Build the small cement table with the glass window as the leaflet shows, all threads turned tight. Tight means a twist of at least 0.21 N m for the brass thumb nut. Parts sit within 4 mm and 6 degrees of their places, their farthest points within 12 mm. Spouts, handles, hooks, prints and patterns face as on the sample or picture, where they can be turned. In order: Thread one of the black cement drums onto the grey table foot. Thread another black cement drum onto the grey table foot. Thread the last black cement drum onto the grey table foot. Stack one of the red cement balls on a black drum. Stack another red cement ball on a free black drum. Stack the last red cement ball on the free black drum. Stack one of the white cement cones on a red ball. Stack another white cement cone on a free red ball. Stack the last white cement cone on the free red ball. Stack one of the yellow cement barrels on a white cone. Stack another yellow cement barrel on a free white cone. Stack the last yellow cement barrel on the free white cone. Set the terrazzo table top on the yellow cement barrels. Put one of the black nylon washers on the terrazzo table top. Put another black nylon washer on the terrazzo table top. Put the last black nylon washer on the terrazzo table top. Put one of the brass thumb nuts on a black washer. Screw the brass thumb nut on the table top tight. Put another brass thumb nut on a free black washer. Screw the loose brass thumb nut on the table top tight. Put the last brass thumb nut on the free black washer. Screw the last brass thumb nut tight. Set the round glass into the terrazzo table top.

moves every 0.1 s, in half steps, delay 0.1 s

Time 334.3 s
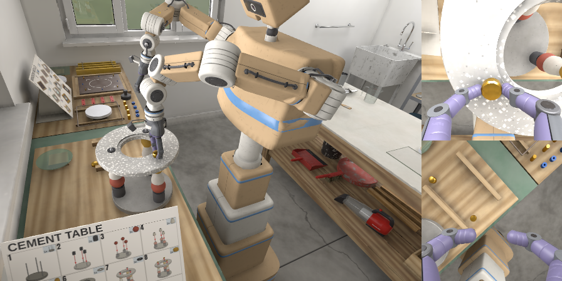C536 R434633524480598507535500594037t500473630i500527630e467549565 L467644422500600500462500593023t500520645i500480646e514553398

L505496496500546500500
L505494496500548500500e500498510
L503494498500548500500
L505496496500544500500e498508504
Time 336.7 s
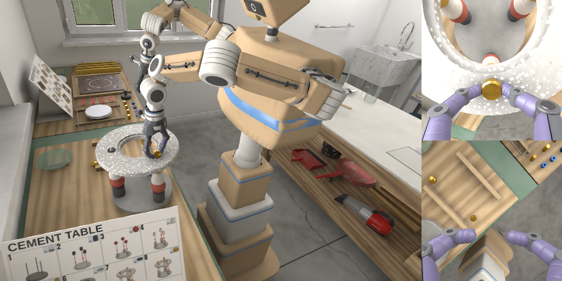C536 R434633524480598507535500594037t500473630i500527630e467549565 L466644422500600500559500581023t500520645i500480646e514552398

Lt500501500i500500501
Lt500502500i500498500
L506496498t500504500i500496500
Lt500505500i500494500
Lt500505500i500494500
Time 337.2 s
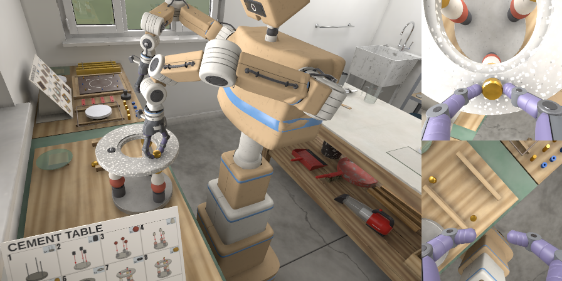C536 R434633524480598507535500594037t500473630i500527630e467549565 L466643422500600500559500581030t500524646i500478646e514552398

Lt500503500i500496500
hold
L504496499
L504494499
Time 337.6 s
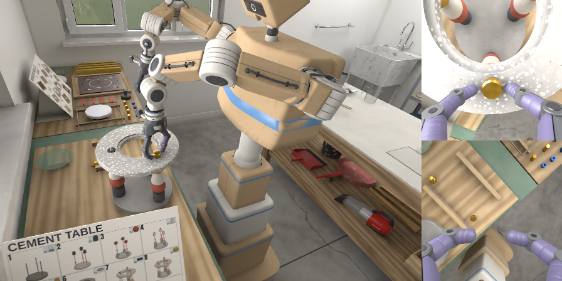C536 R434633524480598507535500594037t500473630i500527630e467549565 L467643422500600500559500581039t500528646i500473646e514552398

L504494499500472500500
L504496499500426500500
L504498499500396500500
L503498498500386500500
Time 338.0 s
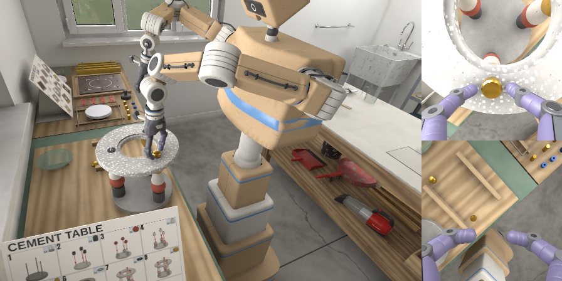C536 R434633524480598507535500594037t500473630i500527630e467549565 L466643422500600500509500600039t500528646i500473646e513554397

L504498499500386500500
L506498498500384500500e497516502
L506498498500384500500e499504506
L504496499500388500500
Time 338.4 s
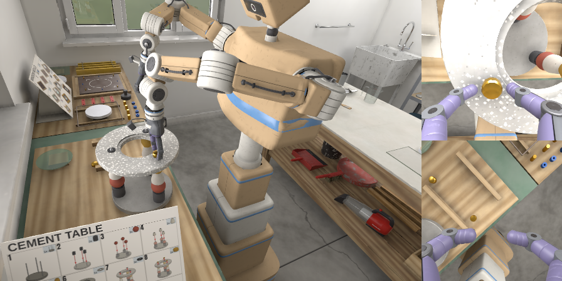C536 R434634524480598507535500594037t500473630i500527630e467549565 L466643422500600500440500580039t500528646i500473646e513557396

L504496499500388500500e499504508
L506498498502388499500e499500506
L506498498500388500500e501496504
L504498499500386500500
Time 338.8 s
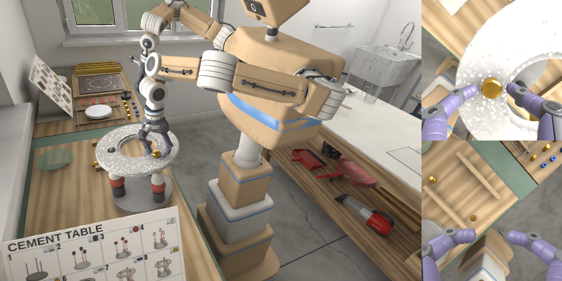C536 R434633524480598507535500594037t500473630i500527630e467549565 L466643422500600500401500511039t500528646i500473646e513557396

L504498499500412500500e499504508
L504498499502458499500
L506496498500490500500
hold
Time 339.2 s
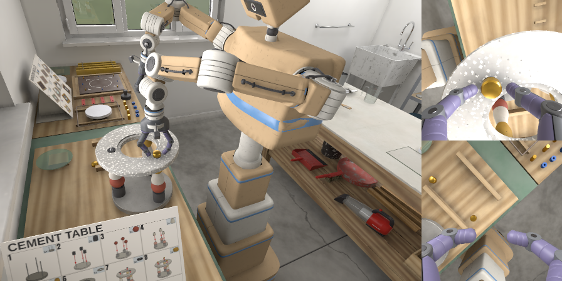C536 R434633524480598507535500594037t500473630i500527630e467549565 L467643422500600500404500471039t500528646i500473646e513557397

hold
Lt500499500
L504500499t500489500i500511500
L504502499t500493498i500510498
Lt500497500i500503500
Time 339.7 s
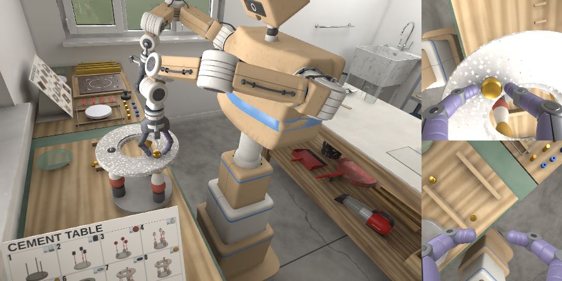C536 R434633524480598507535500594037t500473630i500527630e467549565 L466643422500600500404500471027t500522646i500478646e513557397

Lt500496499i500505499
Lt500484495i500520493
L503498498500502500500t500475489i500534483
L504498499500514500500t500473487i500538480
L506498498500528500500
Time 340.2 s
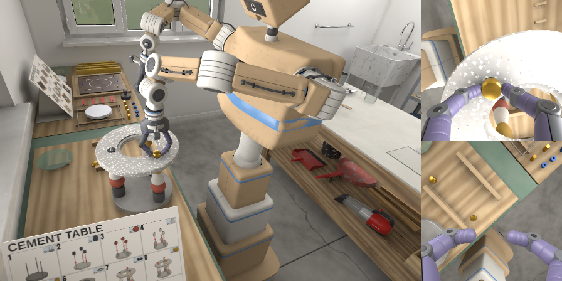C536 R434633524480598507535500594037t500473630i500527630e467549565 L466643422500600500404500473023t500519645i500480646e513557397

L506496498501536502500
L506496498501538502500
L506496498500538500500t500475488i500536481
L504496499500536500500
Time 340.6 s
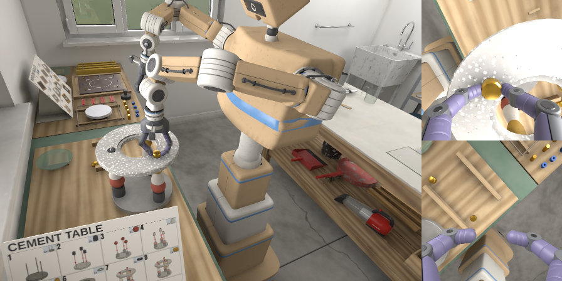C536 R434633524480598507535500594037t500473630i500527630e467549565 L466643422500600500400500497023t500519645i500480646e513555397

L505496504500524500500
hold
hold
Lt500481492i500527488
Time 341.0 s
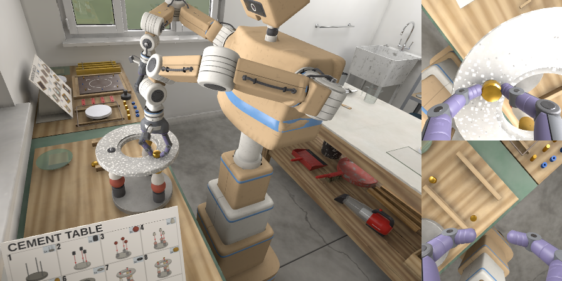C536 R434633524480598507535500594037t500473630i500527630e468549565 L466643421500600500401500510022t500519645i500480646e513555397

Lt500493498i500510497
Lt500501500i500499500
Lt500503500i500497500
Lt500505500i500496500
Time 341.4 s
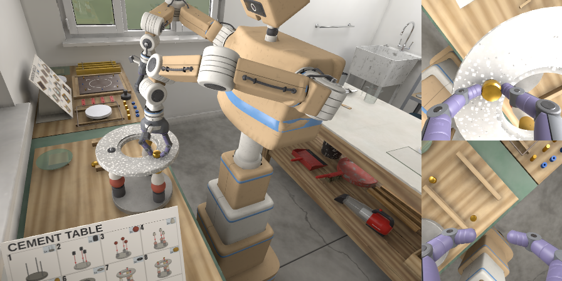C536 R434633524480598507535500594037t500473630i500527630e468549565 L466643422500600500401500511026t500521646i500479646e513555397

Lt500507500i500493500
Lt500507500
Lt500504500
hold
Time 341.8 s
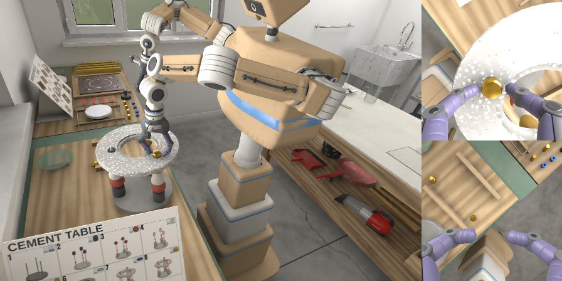C536 R434633524480598507535500594037t500473630i500527630e467549565 L467643422500600500401500511040t500529646i500472646e513555397

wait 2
Rt500495506i500505506
Rt500482514i500520515
Rt500466516i500536516
Rt500461509i500540509
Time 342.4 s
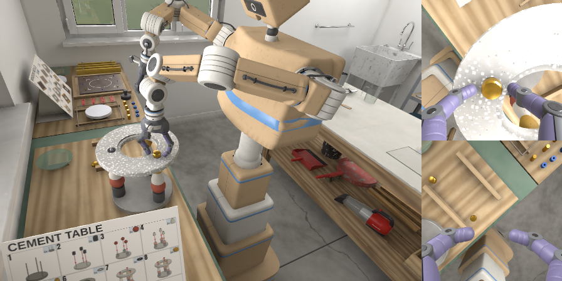C536 R434633524480598507535500594061t500461641i500539641e467549565 L467643422500600500401500511042t500529646i500471646e513555397

hold
Rt500485499i500514499
hold
Ri500501500
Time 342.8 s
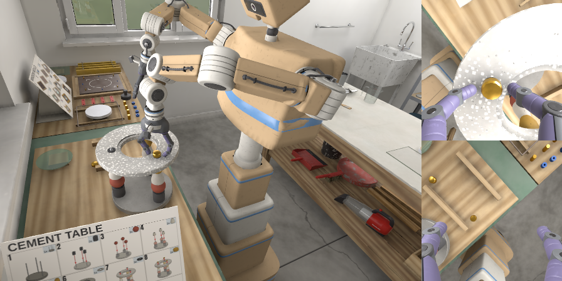C536 R434633524480598507535500594126t500425646i500574646e467549565 L467643422500600500401500511042t500529646i500471646e513555397

R503498498t500505500i500493500 L505496496
R501506494t500512500i500487500 L507486492
R497518490500502500500t500512500i500488500 L514474485
R488538481500506500500t500510500i500489500 L529466461503498500500
R483556473499508498500t500507500i500488500 L543460433
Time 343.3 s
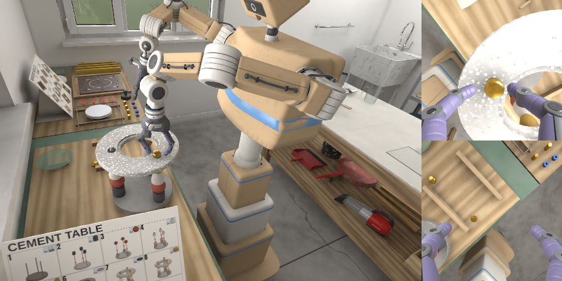C536 R432638522480598508536500593105t500439647i500560647e465551562 L469639419500600501401500511042t500529646i500471646e515551391

R482572466498512497500i500488500 L553466413504498499500
R483584463496516495500t500505499i500489500 L557472403506498498500
R489590466494520492500t500506499i500488500 L558478397506500498500
R499590468492522489500t500508500i500488500 L554484398506502498500e556484411
